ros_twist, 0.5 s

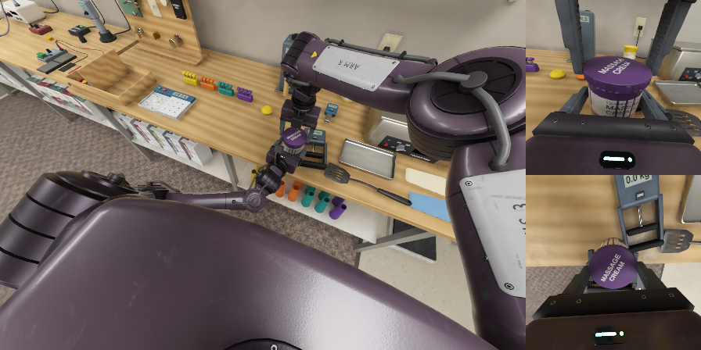R 551 101 158, -1 0 -100, 6 -100 0, 85. L 557 102 97, 98 -8 -19, -8 -100 0, 91. Camera 116 29 633, 44 20 -87, 41 -91 0

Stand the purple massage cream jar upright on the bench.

right_twist: {linear: {x: 0.000, y: 0.000, z: 0.000}, angular: {x: 0.00, y: 0.00, z: 0.00}}
right_gripper: {position: 0.076}
left_twist: {linear: {x: -0.001, y: 0.000, z: 0.001}, angular: {x: 0.00, y: 0.00, z: 0.00}}
left_gripper: {position: 0.051}
